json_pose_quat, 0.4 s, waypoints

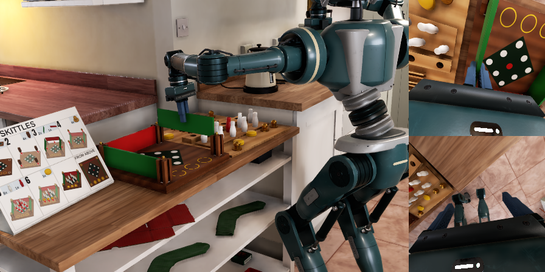R 389 -150 1049, 0 0 -100, 0 -100 0, 110. L 310 510 866, -12 -6 -99, -44 90 0, 7. Base. Camera -1144 1167 1295, 85 -43 -30, -46 -89 -4
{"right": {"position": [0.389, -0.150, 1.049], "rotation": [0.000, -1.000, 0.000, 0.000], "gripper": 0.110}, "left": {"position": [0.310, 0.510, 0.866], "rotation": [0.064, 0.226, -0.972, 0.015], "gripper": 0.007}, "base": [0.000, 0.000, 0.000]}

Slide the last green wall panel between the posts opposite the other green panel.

{"right": {"position": [0.389, -0.150, 1.048]}, "left": {"position": [0.310, 0.511, 0.825], "gripper": 0.000}}
